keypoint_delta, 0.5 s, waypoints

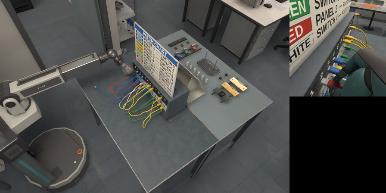R -78 1187 1109, 40 86 32, 56 5 -83, 0, tips 16 38 120, 16 60 122, 7 32 70, -8 29 64, -17 31 56. Base. Camera 1400, 0 80 59, 100 0 0

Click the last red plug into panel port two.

R462548481582405542581404542t506532480i507466483m500500500r500500499l501500501 B500500500
